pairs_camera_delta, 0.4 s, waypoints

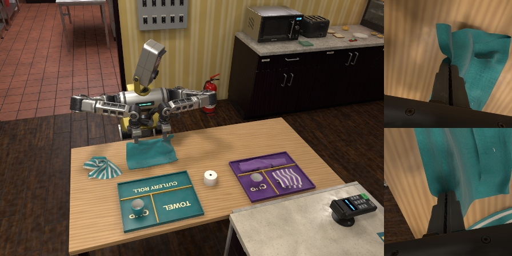R -317 75 1704, -8 75 66, 29 65 -71, 1. L -159 52 1748, -7 75 66, 29 65 -70, 2. Base. Camera 1178, 4 -81 -58

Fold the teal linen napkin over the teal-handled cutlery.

R: position x=+15 y=+12 z=-47 rotation rx=+3.3 ry=-0.5 rz=+0.8 grip=+1 | L: position x=+14 y=+12 z=-47 rotation rx=+3.4 ry=-0.5 rz=+0.9 grip=+1
